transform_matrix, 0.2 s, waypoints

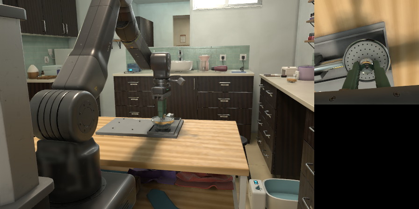R 624 -97 89, 0 0 -100, -99 10 0, 25. Base. Camera -460 -353 360, 95 24 -20, 24 -97 -2
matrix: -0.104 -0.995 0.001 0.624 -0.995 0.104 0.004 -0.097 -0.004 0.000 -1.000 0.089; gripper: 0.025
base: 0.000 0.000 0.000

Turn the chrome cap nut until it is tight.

matrix: -0.537 -0.844 -0.001 0.624 -0.844 0.537 0.000 -0.097 0.000 0.001 -1.000 0.088; gripper: 0.000
